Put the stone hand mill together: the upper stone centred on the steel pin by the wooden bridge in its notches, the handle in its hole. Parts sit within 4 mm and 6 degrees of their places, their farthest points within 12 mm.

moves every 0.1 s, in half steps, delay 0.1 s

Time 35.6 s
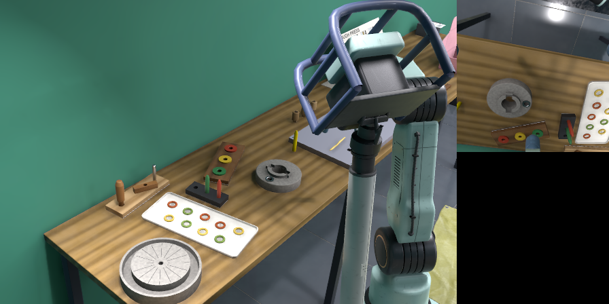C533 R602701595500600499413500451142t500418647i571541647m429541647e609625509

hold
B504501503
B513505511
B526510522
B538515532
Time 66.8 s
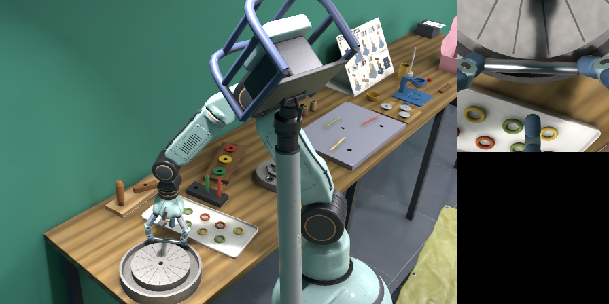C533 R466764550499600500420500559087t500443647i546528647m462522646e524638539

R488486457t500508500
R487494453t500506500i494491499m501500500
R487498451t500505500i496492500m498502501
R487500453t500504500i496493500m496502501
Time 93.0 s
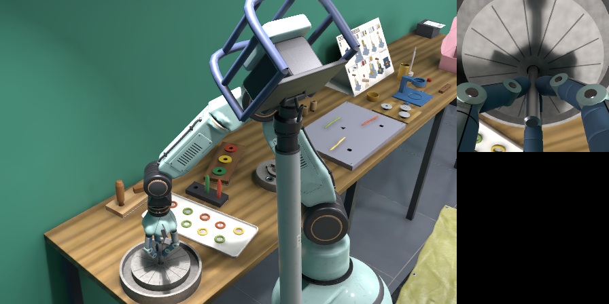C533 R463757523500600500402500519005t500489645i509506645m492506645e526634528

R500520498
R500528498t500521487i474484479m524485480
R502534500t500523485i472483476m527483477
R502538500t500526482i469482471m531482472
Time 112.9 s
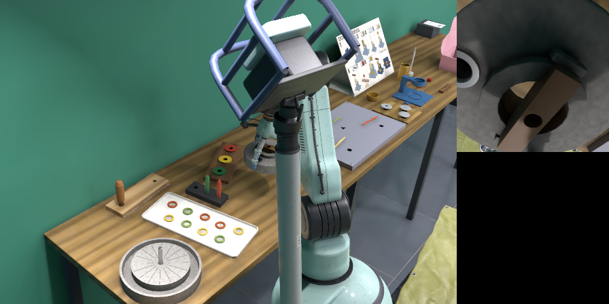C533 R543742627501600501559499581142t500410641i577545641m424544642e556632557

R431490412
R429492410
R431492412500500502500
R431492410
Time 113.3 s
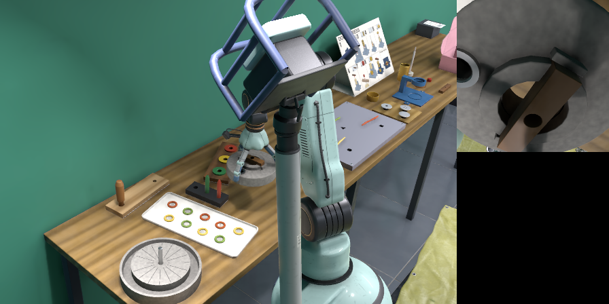C533 R528742608501600501559499581142t500410641i577545641m424544642e554627545

R431490412
R431490412
R429492410
R431492410
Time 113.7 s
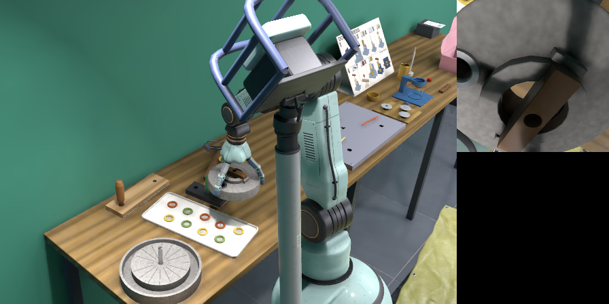C533 R513742589501600501559498580142t500410641i577545641m424544642e555625536

R431490414
R431490414
R431490412
R429492410
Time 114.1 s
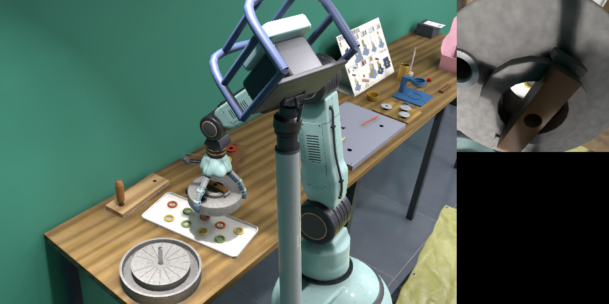C533 R498742570501600502559498580142t500410641i577545641m424544642e555624533

R431492410
R431492412
R429490410
R429492410
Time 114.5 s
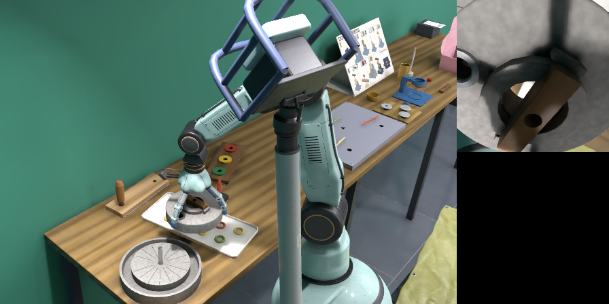C533 R484742551501600502559498580142t500410641i577545641m424544642e550625532

R429496410
R431502412
R438514422
R450526437
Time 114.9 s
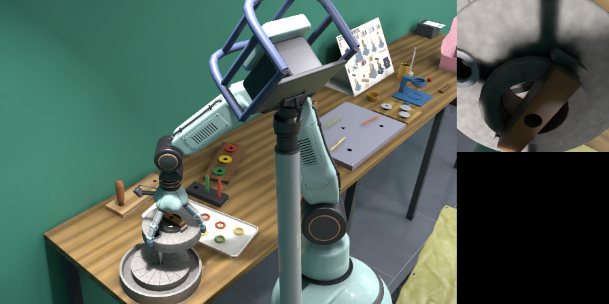C533 R469744532501600502559498580142t500410641i577545641m424544642e540628530

R472534464
R491530489498500502500
R500514502
hold
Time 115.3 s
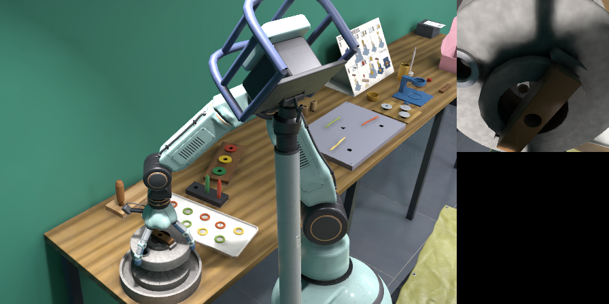C533 R464752525501600501559498580142t500410641i577545641m424544642e530632528

hold
hold
R502496496
R501500492
R501502490500500502500
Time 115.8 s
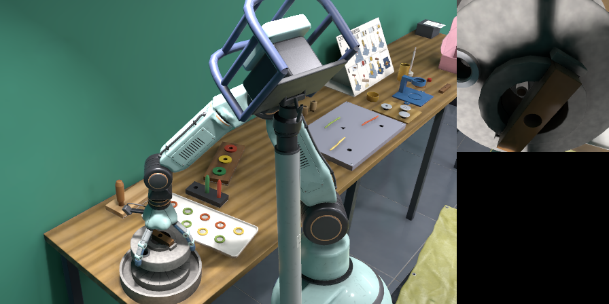C533 R464753525500600501559499580142t500410641i577545641m424544642e529633529

R499502488
R501500490
R501496494
hold
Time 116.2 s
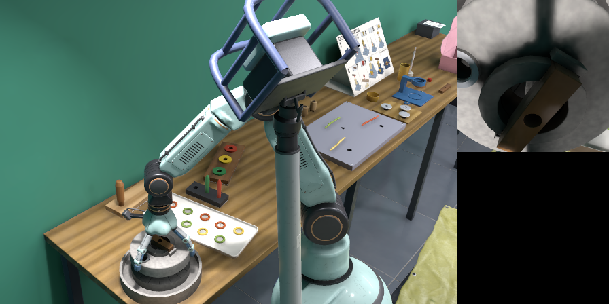C533 R463755523500600501559499580142t500410641i577545641m424544642e528633528

R502490500498498502500
hold
R502490500500500500500
hold
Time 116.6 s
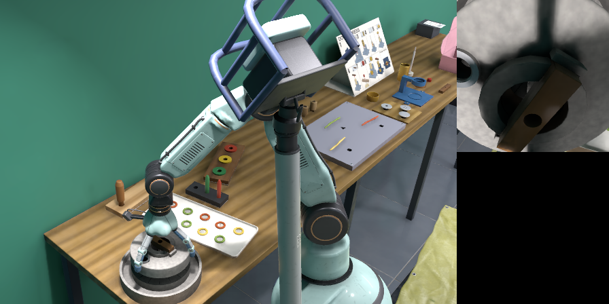C533 R463756522499600500559500581142t500410641i577545641m424544642e528633528

hold
R500492500
R500494500
R500496500
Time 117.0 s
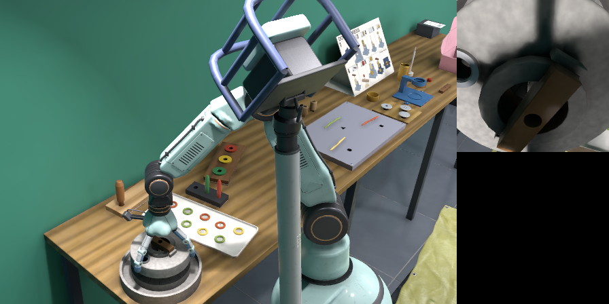C533 R463756522499600501559500581142t500410641i577545641m424544642e527633528

R502496500
R502498500
R502502500
R502508500
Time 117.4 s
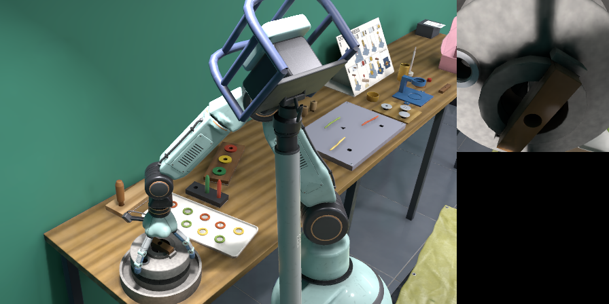C533 R463757522499600501559500581142t500410641i577545641m424544642e526634528

R502512500
R500510500
R500506500
R500502500
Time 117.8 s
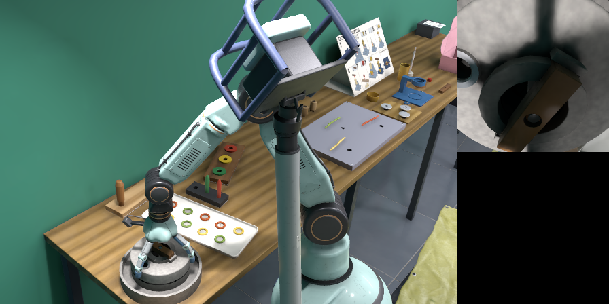C533 R463761522499600501559500581142t500410641i577545641m424544642e524635528

R502500500
R502502500
R502504500
R502504500
hold
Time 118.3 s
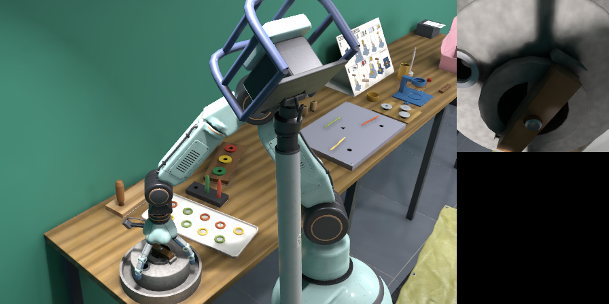C533 R463763522500600500559500581142t500410641i577545641m424544641e522636528

hold
R500490500500500500500
hold
R500492500
hold
R502490500
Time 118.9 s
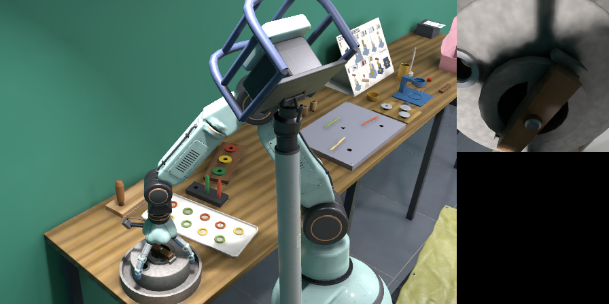C533 R463763522500600500559500581142t500410641i577545641m424544641e523636528

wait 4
R500500500t500517506i477487508m523487508
Rt500499500i500500501m500500501
Rt500498499i502501499m498501499
Rt500496497i503501497m497502497
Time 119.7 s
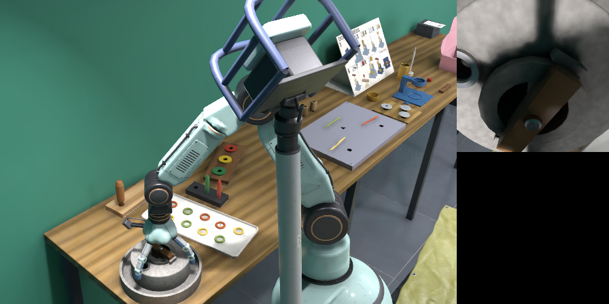C533 R463763522500600500559500581142t500409641i578546641m423545641e522636528

Rt500489491i509505494m491505494
Rt500489491i511506492m488507492
Rt500493495i508505494m491505494
Rt500499500i501501498m498501498
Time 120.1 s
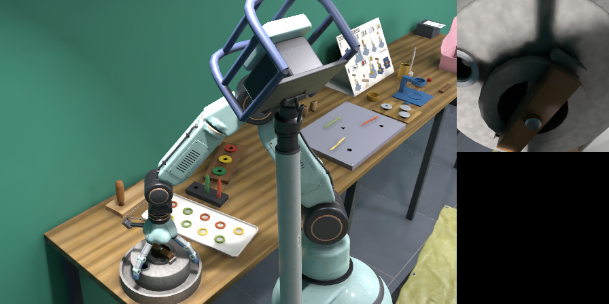C533 R463763522500600500559500581142t500399633i586550635m414550636e523636528

R500490500t500502502i499499501
R502472500500500502500
R502454500
R502440500
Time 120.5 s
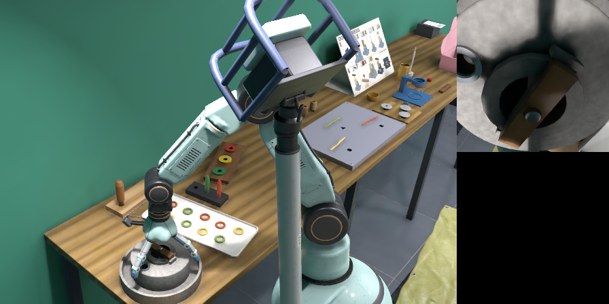C533 R463760522499600500559500581142t500399633i588551634m412551634e525635528

R500450500
R500476500
hold
hold
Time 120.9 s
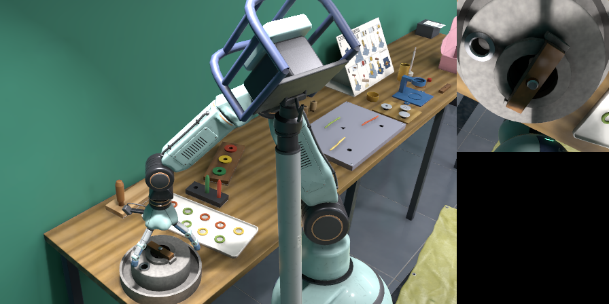C533 R464750522499600501559500581142t500399633i588551634m412551634e531632528

R500484500
R500468500
R500476500
R500492500
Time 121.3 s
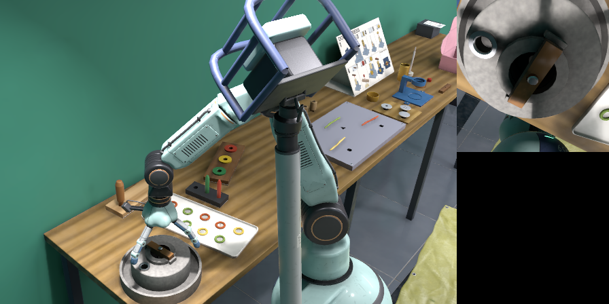C533 R463747522499600500559500581142t500399633i588551634m412551634e533631528

hold
hold
R515504490t500504503i496498502m505497504
R528508481500502498500
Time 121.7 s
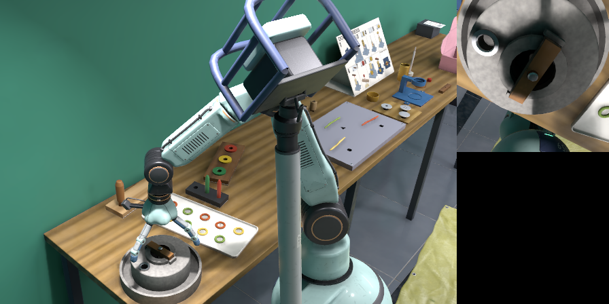C533 R463746522499600500559500581142t500399633i588551634m412551634e533631528

R528508481t500504504i496498503
R523506484500502498500t500503503i496498503m504498503
Rt500504503i497498503m504498503
Rt500506504i497498503m503498503
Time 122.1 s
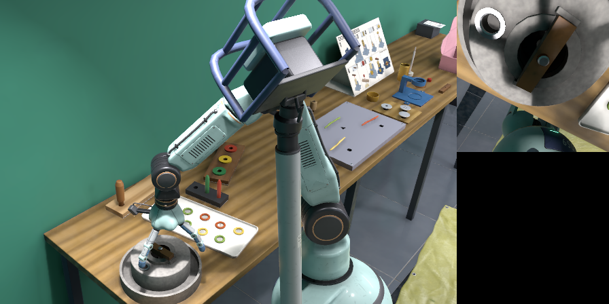C533 R469748518500600501560500580142t500403637i584549637m417548638e536629527

R500500500i497498503m503498503
Rt500504503i496498503m503498503
Rt500504502i496497503m505497503
Rt500504502i496497503m505497503
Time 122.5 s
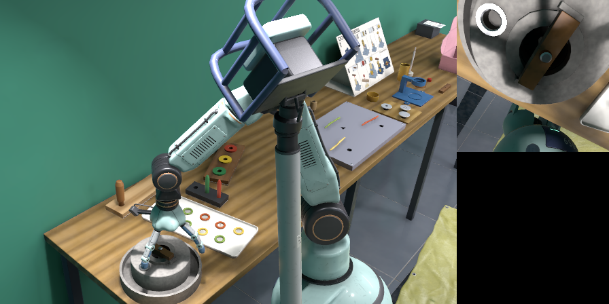C533 R469748518500600500560499580142t500409641i580546640m421546641e536629527

Rt500504502i496498503m505497503
Ri496498503
Ri496498502m503499502
Rt500502502i495497503m503498502
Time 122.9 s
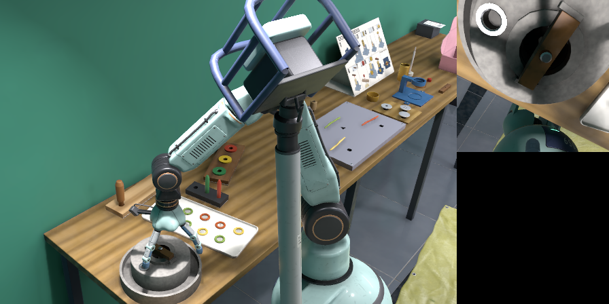C533 R469748518500600500560499580142t500414644i576544644m426542645e536629527

Rt500503502m503498502
Rt500504502m503498501
Rt500505502i497498501m505497501
Rt500504501i495497500
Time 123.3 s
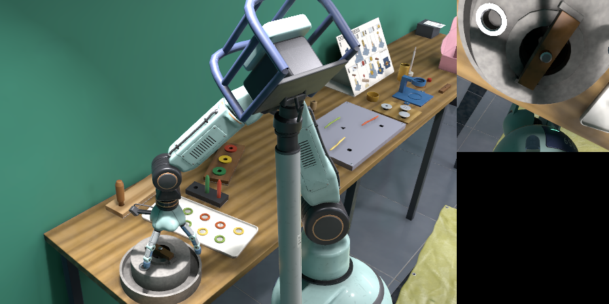C533 R469748518500600500560499580142t500417646i571541646m429541647e536629527

Rt500504500m504498500
Rt500504500i496498500m503498500
Rt500504500i496498500m503498500
Rt500504500i496498500m503498500
Rt500504500i496498500m503498500
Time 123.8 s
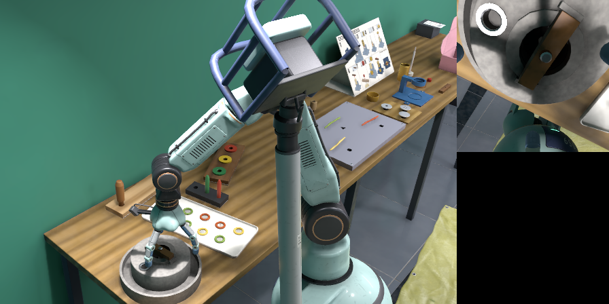C533 R469748518500600500560499580134t500423647i565537647m436537647e536629527

Rt500503500i496498500m503499500
Rt500503500i496498500m503499500
Rt500503500i496498500m503499500
Rt500503500i496498500m503498500
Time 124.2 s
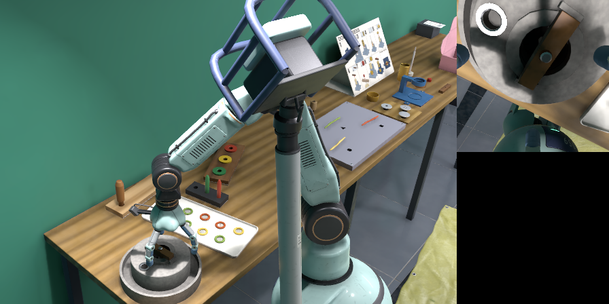C533 R469748518500600500560499580124t500428647i560535647m440535647e536629527

Rt500504500i496498500
Ri496497500m503498500
Rt500503500i496497500
Rt500503500i496497500m503498500
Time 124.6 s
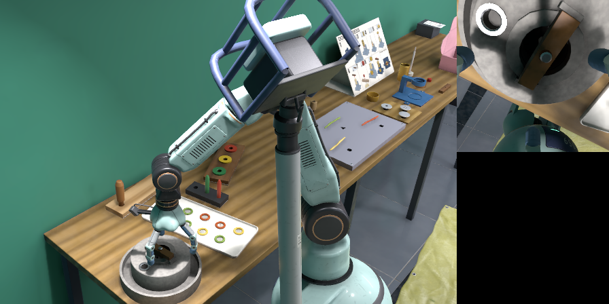C533 R469748518500600500560499580116t500433647i555532647m443533647e536629527

Rt500503500i496498500m503498500
Rt500504500i496498500
Rt500504500i496498500m503498500
Rt500504500i496498500m503498500
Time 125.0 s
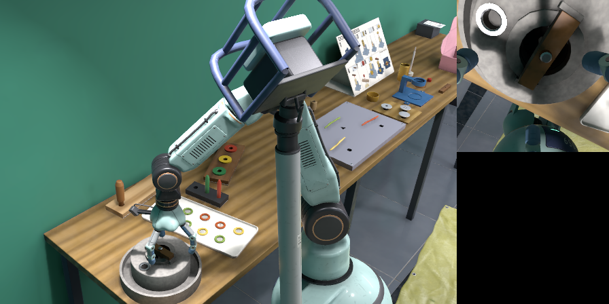C533 R469748518500600500560499580107t500436647i551529647m446531647e536629527

Rt500503500i496498500
Rt500503500i496497500m503498500
Rt500504500i496497500m503498500
Rt500504500i496497500m503498500
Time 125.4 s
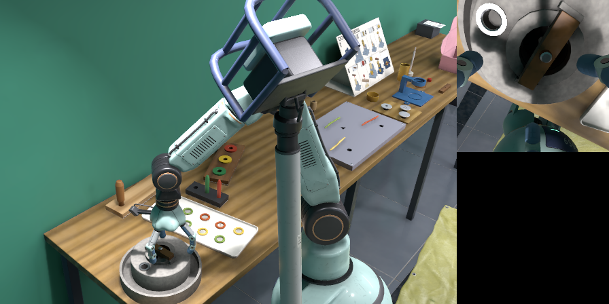C533 R469748518500600500560499580099t500440647i546527647m449529647e536629527

Rt500504500i496498500m503498500
Rt500503500i496498500m504498500
Rt500503500i496498500
Rt500503500i496498500m504498500
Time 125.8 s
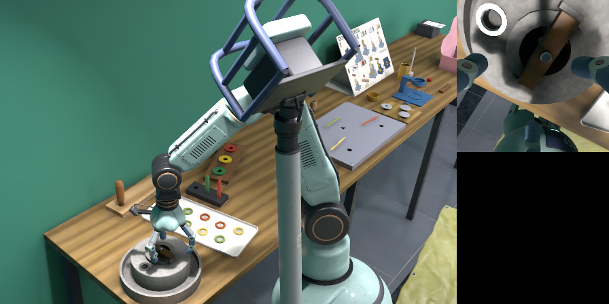C533 R469748518500600500560499580089t500445647i542524647m452527647e536629527

Rt500504500i496498500m504498500
Rt500504500i496498500m504498500
Rt500504500i496498500m504498500
Rt500505500i496497500m504498500
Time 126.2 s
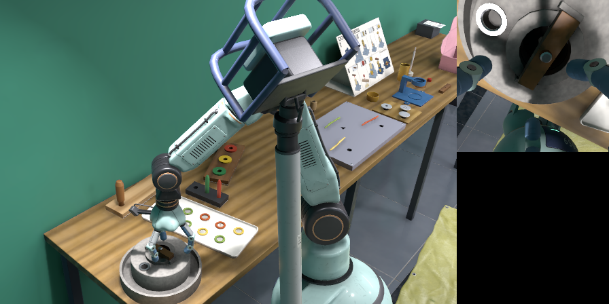C533 R469748518500600500560499580080t500449647i538522647m457525647e536629527

Rt500505500i496497500m504498500
Rt500505500i496497500m504497500
Rt500505500i495498500m504497500
Rt500505500i495498500m505497500
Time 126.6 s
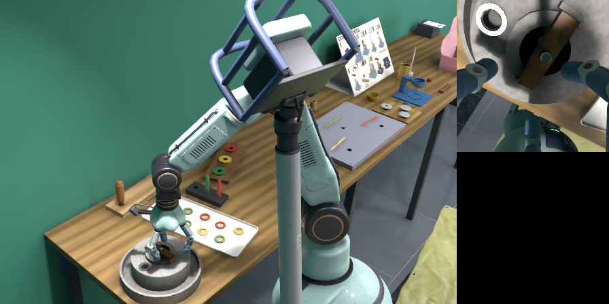C533 R469748518500600500560499580070t500455647i533519647m461523647e536629527

Rt500505500i495498500m505497500
Rt500506500i496497500m505497500
Rt500506500i496497500m505497500
Rt500506500i496497500m505497500
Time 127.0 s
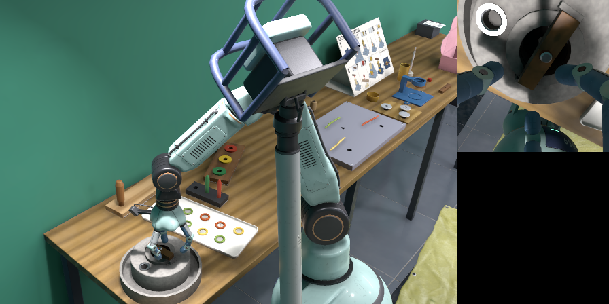C533 R469748518500600500560499580057t500461647i528516647m466519647e536629527

Rt500506500i495498500m505497500
Rt500506500i495498500m505497500
Rt500506500i495498500m505497500
Rt500506500i496497500m506497500
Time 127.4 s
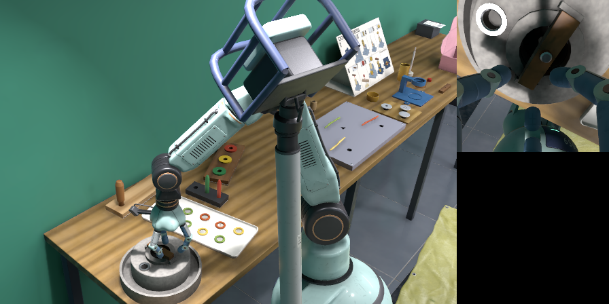C533 R469748518500600500560499580044t500469647i523513647m472516647e536629527

Rt500506500i496497500m506497500
Rt500506500i496497500m506497500
Rt500506500i495497500m506497500
Rt500506500i495497500m506497500
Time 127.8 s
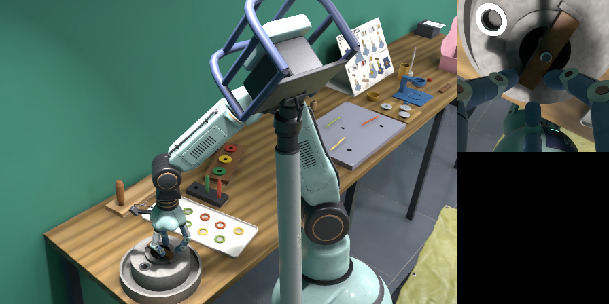C533 R469748518500600500560499580030t500476647i518510647m478513647e536629527

Rt500506500i495497500m506497500
Rt500506500i495497500m506497500
Rt500506500i495497500m506496500
Rt500506499i495497499m506496499
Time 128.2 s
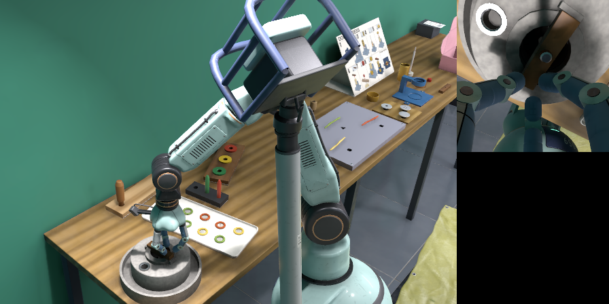C533 R469748518500600500560499580016t500484647i513507647m485509647e536629527

Rt500506499i495497499m506496499
Rt500505500i495497500m506497500
Rt500504500i496498500m505497500
Rt500504500i496498500m505497500
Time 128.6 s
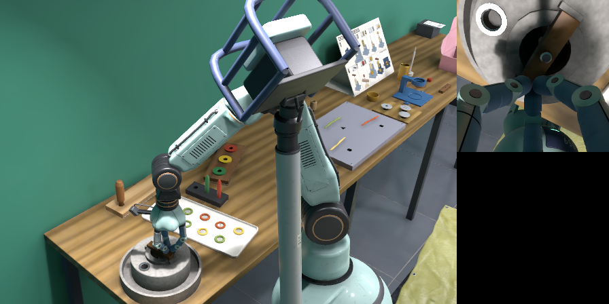C533 R469748518500600500560499580002t500491646i507504647m492505647e536629527

R500502500t500502499i496498498m504498498
R500508500t500505498i493496496m506496496
R500512500i493496496m507496496
R500514500
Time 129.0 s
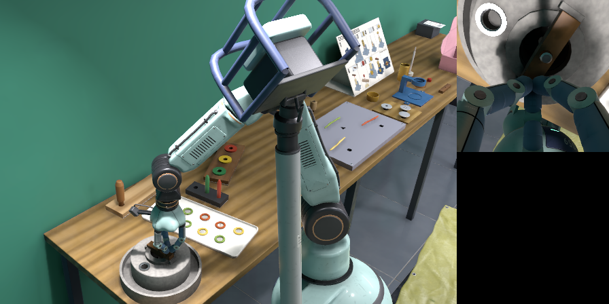C533 R469748518500600500560499580000t500492647i506503647m493504648e535630527

R500512500
R500512500
R500516500
R498516500t500512493i485491490m515492490
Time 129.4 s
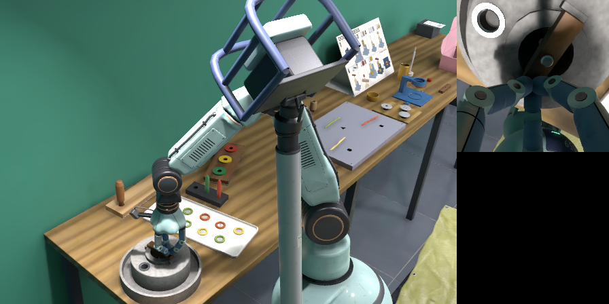C533 R470751518500600500560500580000t500492647i506503647m494503647e534630527

R498520500t500523485i472484477m528484477
Rt500531477i463479463m536479463
Rm536480464
R500508500t500529478
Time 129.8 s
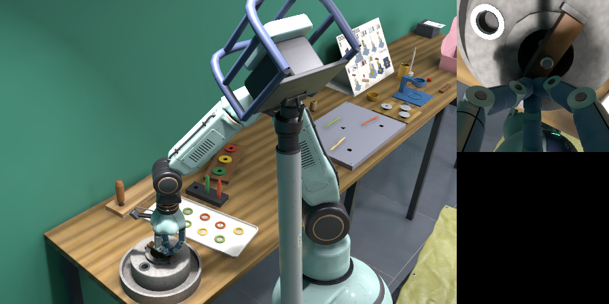C533 R469751518500600500560500580000t500494646i505503646m495503646e534630527

R502494500i465479465m535480465
R502474500
R500460500
R500474500
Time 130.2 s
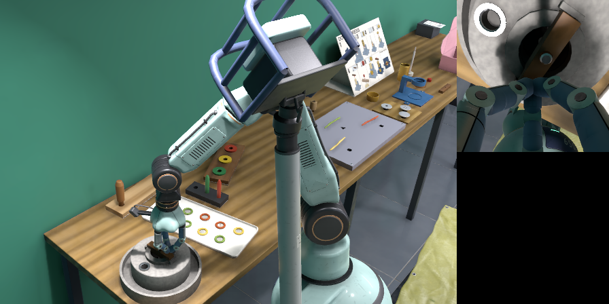C533 R469747518500600501560499580000t500494646i505503646m495503646e535630527

hold
hold
hold
R486498521500496500500t500528479i465480465
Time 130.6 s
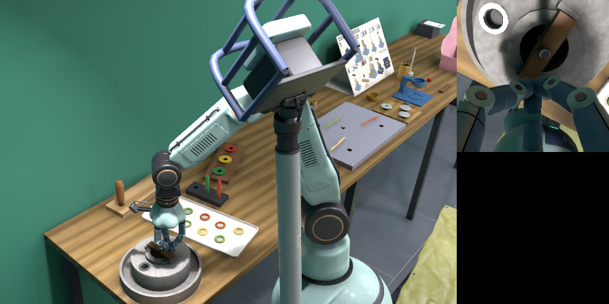C533 R469745518500600500560499580000t500494646i505503646m495503646e537629527

R472496547500492500500t500521484i472484473m527484473
R458498568500490500500t500499495i494498491m505496491
R452500581500490500500t500477500i519512500m481510500
R446500588500490502500t500478501i525516502m475514502
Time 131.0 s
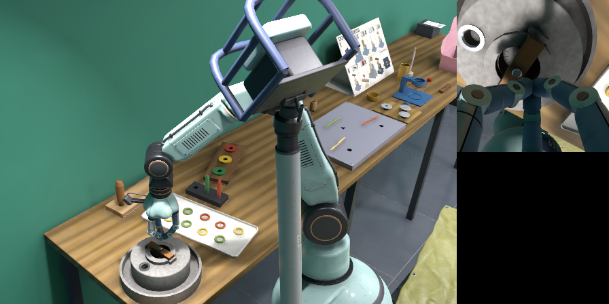C533 R463745529500600500555500583000t500492644i505503644m494502644e534630529

R446500590500490502500t500476503
R446500590502490500500t500488501
R446500588502490500500i505503500m495503500
R446500588502490500500t500499500i501500500m499501500
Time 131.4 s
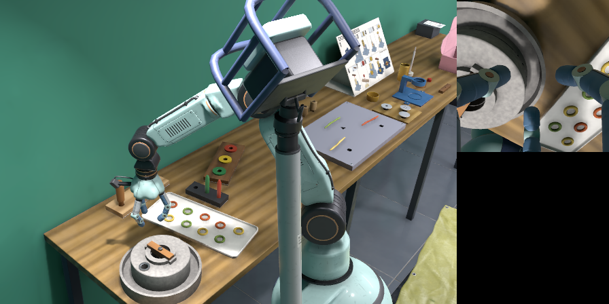C533 R451745548500600500549500587051t500467646i529518647m471515647e525636535

R446500590502490502500
R446500590500488502500m501500500
R446500590500488502500t500501500
R446500588502490500500
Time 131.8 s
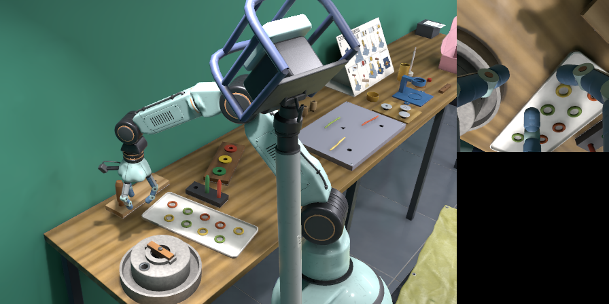C533 R439745568500600499541501591052t500466646i529517647m470516647e515644543

R446500588502490500500i499499500m501500500
R446500588502490502500
R450500583500490502500
R459500570500490502500
